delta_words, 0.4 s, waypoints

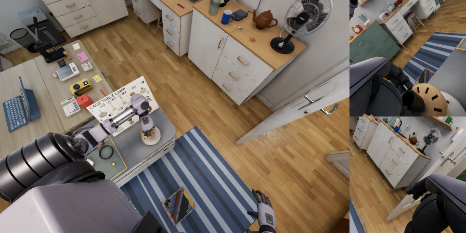R 428 850 -155, 6 97 23, 39 -24 89, 96, tips 15 -12 123, 26 106 124, 5 106 125, -16 106 122, -40 102 103. L -182 829 256, 0 100 0, -31 0 95, 43, tips 15 -17 124, 23 -75 125, 5 -76 126, -11 -40 62, -27 -38 56. Base. Head 44 67. Camera 1008, 0 92 39, 100 0 0

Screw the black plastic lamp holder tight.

R left 1t500500500i500500500m500500500r500500500l500500500 L up 1 away 1 ccw 47 close 1t500498500i501500500m500500500r500500504l500500502 B500500500
